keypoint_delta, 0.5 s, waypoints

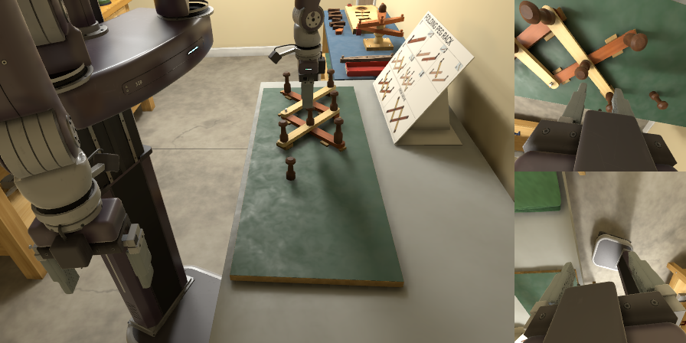R -231 405 303, 0 100 0, -100 0 -4, 94. L 109 479 935, 0 100 0, -5 0 -100, 46. Base. Camera 633, -4 61 79, 100 7 0

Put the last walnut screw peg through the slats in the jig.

R501500499499501500499501500 L457497367537500508464501489 B500500500
